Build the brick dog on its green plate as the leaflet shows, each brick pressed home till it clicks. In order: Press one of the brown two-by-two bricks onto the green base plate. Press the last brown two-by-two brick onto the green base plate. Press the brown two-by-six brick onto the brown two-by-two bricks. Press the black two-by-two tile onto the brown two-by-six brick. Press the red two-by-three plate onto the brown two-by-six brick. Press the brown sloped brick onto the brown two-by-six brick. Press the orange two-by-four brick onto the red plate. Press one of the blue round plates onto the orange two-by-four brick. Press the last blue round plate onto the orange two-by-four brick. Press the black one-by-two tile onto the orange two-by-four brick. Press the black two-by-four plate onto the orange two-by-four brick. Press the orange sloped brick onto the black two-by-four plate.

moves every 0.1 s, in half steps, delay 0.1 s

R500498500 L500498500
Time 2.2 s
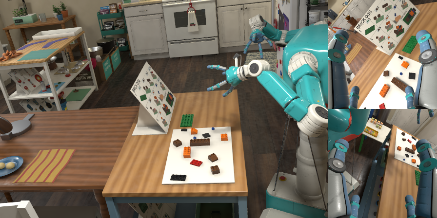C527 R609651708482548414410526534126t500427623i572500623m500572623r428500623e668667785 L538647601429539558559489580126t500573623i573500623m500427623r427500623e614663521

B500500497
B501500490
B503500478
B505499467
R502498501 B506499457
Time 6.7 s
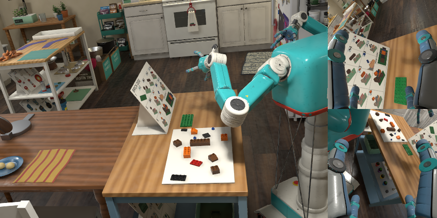C527 R641651707439548437441526576126t500427623i572500623m500572623r428500623e735667739 L525647653470539587592489537126t500573623i573500623m500427623r427500623e546657544

Le497514505 B506495564
Le494520511 B504497547
L500498502e491522511 B502499529
L500498502e493516509
R502498500 L500498502e489524515
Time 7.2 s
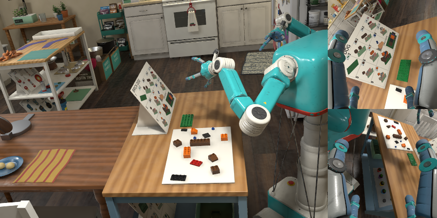C527 R628651705450548428430526566126t500427623i572500623m500572623r428500623e713667754 L522648634456539581585489552126t500573623i573500623m500427623r427500623e562660529

hold
hold
R502498500
hold
hold
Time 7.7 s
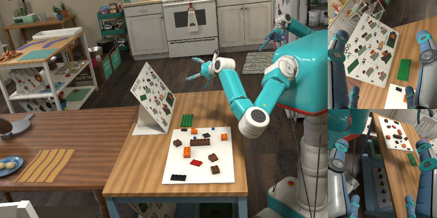C527 R628651705450548428429526566126t500427623i572500623m500572623r428500623e713667754 L522648633456540581585489552126t500573623i573500623m500427623r427500623e561664530

hold
E510495
E524488
E534484
E528487
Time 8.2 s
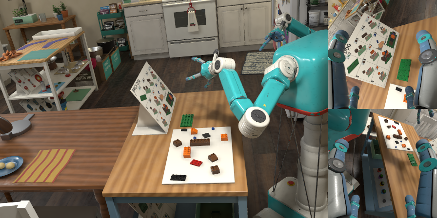C527 R628651705450548428429526566126t500427623i572500623m500572623r428500623e713667754 L522648633456540581585489552126t500573623i573500623m500427623r427500623e561663530

hold
hold
hold
hold
hold
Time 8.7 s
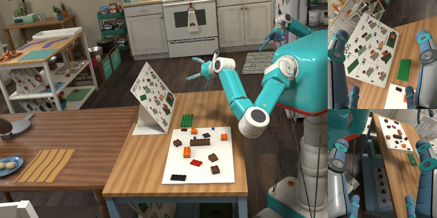C527 R628651705450548428429526566126t500427623i572500623m500572623r428500623e713667754 L522648633456540581585489552126t500573623i573500623m500427623r427500623e561663530

hold
Le502494498
R500490500 L500490498e520436473
R500478498e502478500 L500478498e520420471
R502462498e502464500 L502464498e502458494
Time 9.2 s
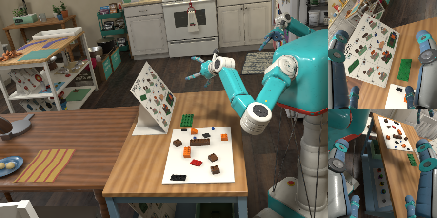C527 R628650705450548428429526566126t500427623i572500623m500572623r428500623e713667754 L522646633456540580585489552126t500573623i573500623m500427623r427500623e563658528

R502452500e500456500 L500452498e485494515
R500452500e500456498 L500452500e482498519
R500452498e500454498 L502450500e484492519
R502454498e502456498 L502454500e489486515
R500456500e502458498 L500456498e491484513
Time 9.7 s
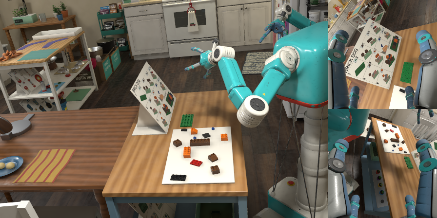C527 R629638705450548428429526566126t500427623i572500623m500572623r428500623e713655754 L523634633456539581585489552126t500573623i573500623m500427623r427500623e560651530

R500458500e502460498 L500458498e493482513
R500458498e502458498 L500458500e491482513
R500460498e502460498 L502458500e491482515
R500458500e500460498 L502458500e491482515
R502460500e502462498 L500460500e493486517
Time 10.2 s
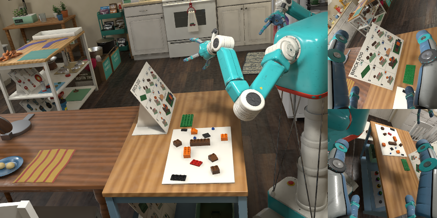C527 R628627705450548428429526566126t500427623i572500623m500572623r428500623e713643753 L522623633456540581585489552126t500573623i573500623m500427623r427500623e558646534

R502468500e504466496 L500468500e499490514
R500484500e504482496 Le501496508
L500494498
R500498498
hold
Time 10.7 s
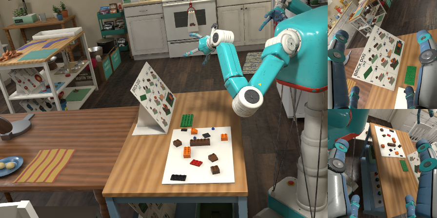C527 R628622705450548428429526566126t500427623i572500623m500572623r428500623e714637753 L522618633456539581585489552126t500573623i573500623m500427623r427500623e557644537

hold
hold
Li502500499r498500499
Li509500496r491500496
Li514500492r486500493
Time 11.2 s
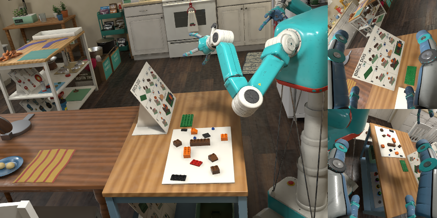C527 R628622705450548428429526566126t500427623i572500623m500572623r428500623e714637753 L522618633456539581585489552126t500573623i574500623m500427623r426500623e557644537

Li515500491r485500491
Li516500488r485500489
Li512500491r488500491
hold
hold
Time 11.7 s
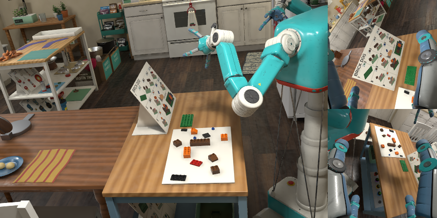C527 R628622705450548428429526566126t500427623i572500623m500572623r428500623e714637753 L522618633456539581585489552126t500573623i594500610m500427623r405500610e557644537

L490510493491496491500t500498500m500502500
L481522488481492484500t500490500m500510500
L477524486473488482500t500488500m500512500
L477522488471486480500t500489500m500511500
L479522488471486480500t500492500m500511500
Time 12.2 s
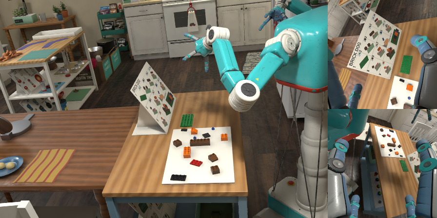C527 R628622705450548428429526566126t500427623i572500623m500572623r428500623e714637753 L518623631456556570580488559111t500562623i596500608m500438624r403500608e554638536

L481522488471484480500t500494500m500511500
L481522488469482482500t500495500m500511500
L479524486469482482500t500495500m500511500
L477526484471482482500t500494500m500511500
L477528484473480484500t500493500m500511500
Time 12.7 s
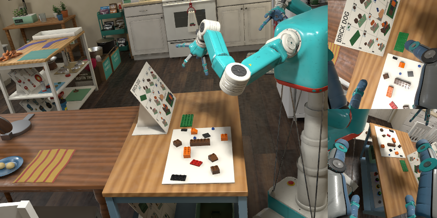C527 R628622705450548428429526566126t500427623i572500623m500572623r428500623e714637753 L512631627460580545567493574087t500553624i596500608m500453624r403500608e547621539

L477532482473478486500t500492500m500512500
L476536478475476486500t500492500m500512500
L474542474479472486500t500492500m500508500
L473550466483470489500t500489500m500506500
L473558458491466491500t500488500m500504500e504492496
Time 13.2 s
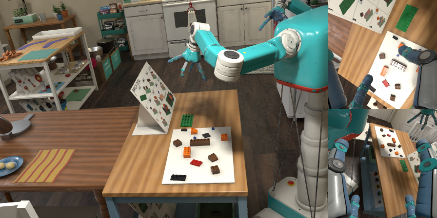C527 R628622705450548428429526566126t500427623i572500623m500572623r428500623e714637753 L505642621465592516548503588060t500541624i596500608m500468624r403500608e543609544

L474566450498464496500t500497499m500506499
L480568442504464498500t500488496i498500502m500520493r502500502
L487572441508462499500t500497499i500500501m500504499r501500500
L492576451510464499500t500487497i498500502m500513495r502500502
L495580459514466501500t500501502i501500500m500490503r499500499
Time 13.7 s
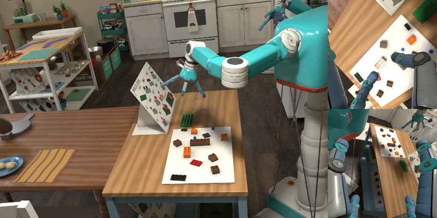C527 R628622705450548428429526566126t500427623i572500623m500572623r428500623e714637753 L500661606466594506516500599034t500528622i596500609m500480621r405500610e547614538

L496580470518468503500r497500497
L500580476522470506500r497500498
L499582484522470506500
L501584488520468506500
L500588494515466507500
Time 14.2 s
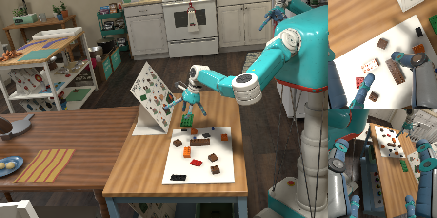C527 R628622705450548428429526566126t500427623i572500623m500572623r428500623e714637753 L499684600460591511486482597043t500529623i596500609m500472623r404500609e556629532

L500588496510466507500
L502578500504470504500
L502562502500478502500
L500534500498488502500
hold
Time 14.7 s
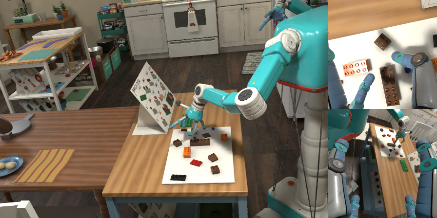C527 R628622705450548428429526566126t500427623i572500623m500572623r428500623e714637753 L499705599455589504462476589044t500529623i596500608m500472623r404500608e560645535

L502498498
hold
hold
hold
L500496498
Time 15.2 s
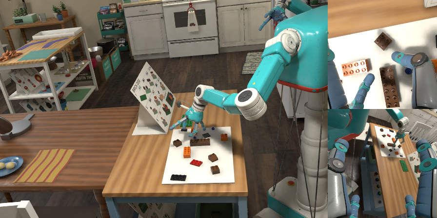C527 R628622705450548428429526566126t500427623i572500623m500572623r428500623e714637753 L499705599454589504462476589044t500529623i596500608m500472623r404500608e560647536

hold
L500496500
hold
hold
hold
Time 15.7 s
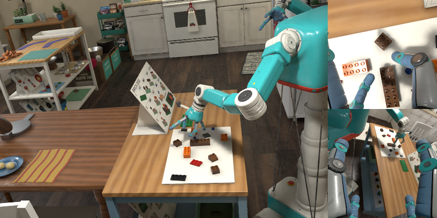C527 R628622705450548428429526566126t500427623i572500623m500572623r428500623e714637753 L499705599454589504462476589044t500529623i596500608m500472623r404500608e560646536

L484506501501498486500
L465512505500496472500
L459514509499496468500
L461514509499496468500
L463518507499496468500
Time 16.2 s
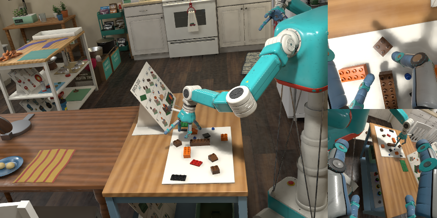C527 R628622705450548428429526566126t500427623i572500623m500572623r428500623e714637753 L492708600472596502456485588044t500529623i596500608m500472623r404500608e553646542

L465522505499496468500
L472528504498496470500
L482532505498496474500
L492534501497498484500
L498532500
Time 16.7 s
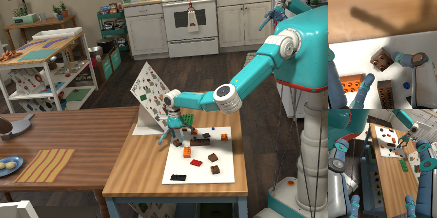C527 R628622705450548428429526566126t500427623i572500623m500572623r428500623e714637753 L485716602499600500450499587044t500529623i596500608m500472623r404500608e542649557

L500518498500500500500
hold
L500498500
hold
Lt500495500m500504500
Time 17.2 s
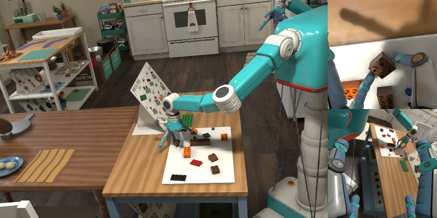C527 R628622705450548428429526566126t500427623i572500623m500572623r428500623e714637753 L485720602500600500450500587044t500529623i596500608m500472623r404500608e542651560

L500498500t500494500m500505500
L498500500m500505500
Lt500494500m500505500
Lt500494500m500505500
Lt500494500m500505500
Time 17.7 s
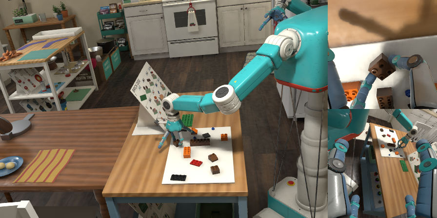C527 R628622705450548428429526566126t500427623i572500623m500572623r428500623e714637753 L484720602500600500450500587031t500521623i596500608m500477623r404500608e541651560

Lt500498499m500502499
Lt500492496i498500502m500513494r502500502
L500498498t500485492i495500504m500523488r505500504
Lt500481489m500528484
Li495500504r505500504
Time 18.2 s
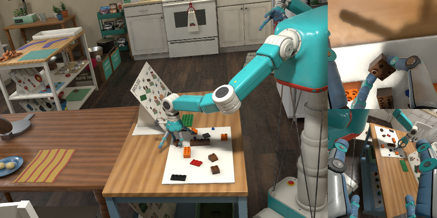C527 R628622705450548428429526566126t500427623i572500623m500572623r428500623e714637753 L484720602500600500450500587026t500519623i593500611m500479623r406500611e541651560

Lt500481490i495500504r505500504
Li495500504r505500504
L500494500i494500504r506500504
L500478498i494500504r506500504
L502460500502498502500i494500504r506500504
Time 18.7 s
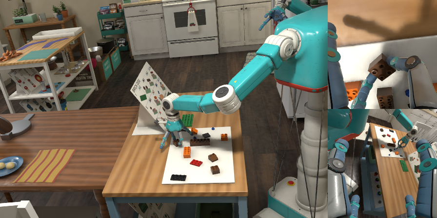C527 R628622705450548428429526566126t500427623i572500623m500572623r428500623e714637753 L484719602500600500450500587026t500518623i586500616m500479623r414500616e541651560

L505456510501492510500i494500503r506500503
L508462523502486520500
L511474533506482527500i496500502r504500502
L513484537510480531500i496500502r505500502
L513490539512480531500
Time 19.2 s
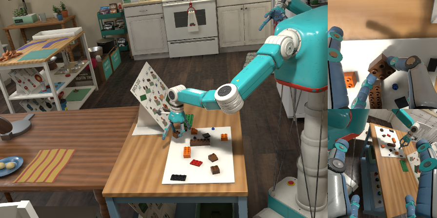C527 R628622705450548428429526566126t500427623i572500623m500572623r428500623e714637753 L486711607484599502442489580026t500518623i579500620m500479623r421500620e543648555

L515494543514480527500e525532494
L516496549516478523500
L518496556519476520500
L519494564521474510500
L519496570522472500500
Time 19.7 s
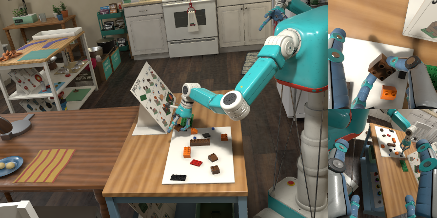C527 R628622705450548428429526566126t500427623i572500623m500572623r428500623e714637753 L489709621461592510431464563026t500518623i576500622m500479623r425500622e548656554

L518498572519470491500
L519498570515470485500
L515498561510474479500
L514498553502478472500
L512498547496478470500
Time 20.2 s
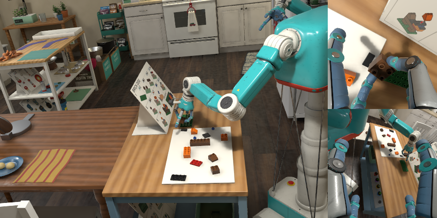C527 R628622705450548428429526566126t500427623i572500623m500572623r428500623e714637753 L494709639470594513413467538026t500518623i576500622m500479623r425500622e547665569

L511500545492480469500
L509502543490482469500
L509502541488482471500
L511510539490480479500e481486563
L509520535493482487500e490492545
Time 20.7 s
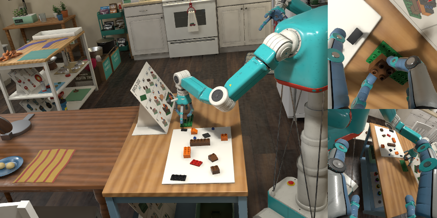C527 R628622705450548428429526566126t500427623i572500623m500572623r428500623e714637753 L497711651496600501402496522026t500518623i576500622m500479623r425500622e541665590

L505522518498488496500
L502520506
L500514498
L500508498
hold
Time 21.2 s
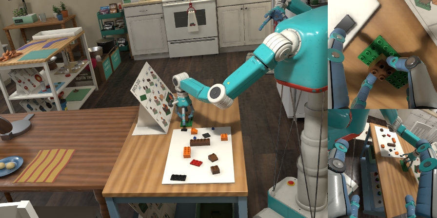C527 R628622705450548428429526566126t500427623i572500623m500572623r428500623e714637753 L498717655499600500401499514026t500518623i576500622m500479623r425500622e540664596

hold
L502498498
hold
hold
hold
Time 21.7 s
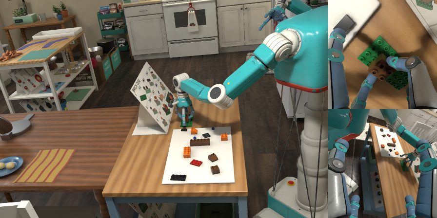C527 R628622705450548428429526566126t500427623i572500623m500572623r428500623e714637753 L498717655499600500401499514026t500518623i576500622m500479623r425500622e540664596

L500500496t500475484m500536475
L501502492500502498500t500473482m500538472
L501504492i499500500m500538471
L500504494
L502506498t500473482
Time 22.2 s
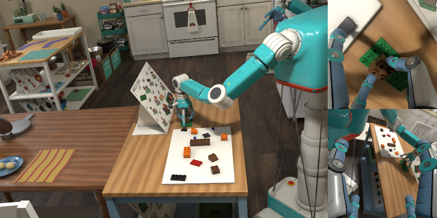C527 R628622705450548428429526566126t500427623i572500623m500572623r428500623e714637753 L498718654500600500401500515025t500518622i575500622m500480622r425500622e540665596

L502510500
L502516500
L500524498
L500528498
L500522498498500500500
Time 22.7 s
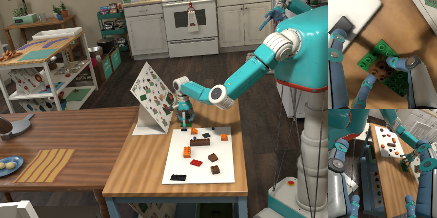C527 R629622705450548428429526566126t500427623i572500623m500572623r428500623e714637753 L498722654500600500401500515025t500517622i575500622m500480622r425500622e541665596

hold
L502522498
hold
L502522498
hold
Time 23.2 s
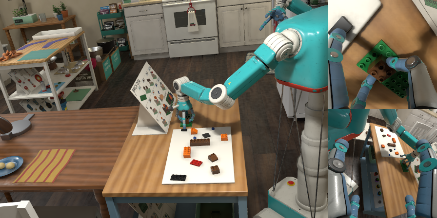C527 R629622705450548428429526566126t500427623i572500623m500572623r428500623e714637753 L498722654499600499401499515025t500517622i576500621m500479622r425500622e541665597

hold
L500502500t500486493m500522490 B500500500
L500502498t500499500m500501500
Lt500501500m500499500
L502504496t500503500m500498500
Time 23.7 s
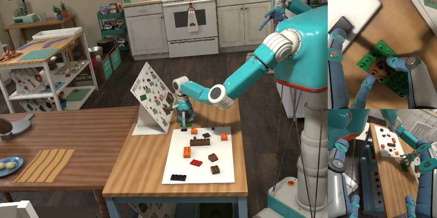C527 R628622705450548428429526566126t500427623i572500623m500572623r428500623e714637753 L498721654500600499401500515027t500518622i576500621m500478622r425500622e541665597

Lt500503500m500498500
L502500498t500504500i501500499m500498500r499500499
L502482498t500505500i502500499m500498500
L502460498502502502500m500497500
L500434498503508510500t500503500i507500497m500499500r493500497
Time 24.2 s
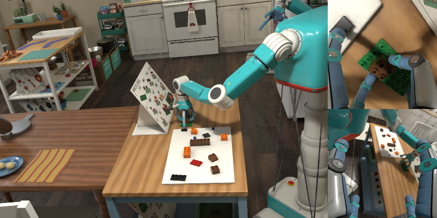C527 R628622705450548428429526566126t500427623i572500623m500572623r428500623e714637753 L498719654500600499401500516035t500523622i577500621m500475622r424500621e541665596

L502418496507516519500t500502501i510500495r486500493
L504412494508520525500t500502501i514500491m500499501r487500493e493486455
L505412492510520529500i512500492r489500493e496486454
L505414488510520529500i509500493r492500494e496482450
L508414481510522529500i506500496r494500495e496478444
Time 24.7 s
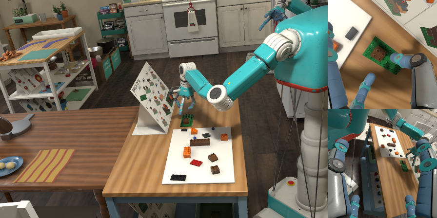C527 R628622705450548428429526566126t500427623i572500623m500572623r428500623e714637753 L498698653479597507407478530040t500526623i592500612m500473623r409500613e539661586

L513416467508522531500
L518418453504522528500i502500498r498500498
L523424436498524522500r497500497
L526436420493524515500
L529454410484522501500e518458421
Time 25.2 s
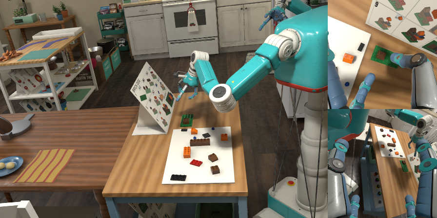C527 R628622705450548427429526566126t500427623i572500623m500572623r428500623e714637753 L503676641458589517424455548040t500526623i596500609m500473623r406500611e539652567

L529468406477522486500r498500498e516444427
L527482408476522478500e515434431
L527492412478520476500e523446436
L527496408480522474500r498500498e531450438
L530496404482524475500e539458439
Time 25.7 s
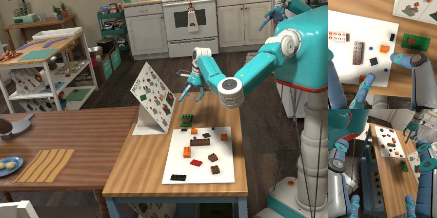C527 R628622705450548427429526566126t500427623i572500623m500572623r428500623e714637753 L511671616474596507432477570040t500526623i596500608m500473623r407500612e544638547

L530498400486524475500r498500498e549464438
L532500396488526477500e559476438
L534500394492526479500r498500498e567476439
L534498394495526484500r496500496e575486444
L534498394494528494500r495500496
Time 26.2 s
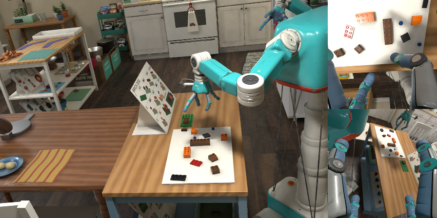C527 R628622705450548427429526566126t500427623i572500623m500572623r428500623e714637753 L521671585497600500451498587040t500526623i596500608m500473623r409500613e563629527

L536500395492528501500e594520455
L536506395489528509500e603522460
L536514398489528513500
L534524404485526517500e612522477
L531538410482524521500e617544493
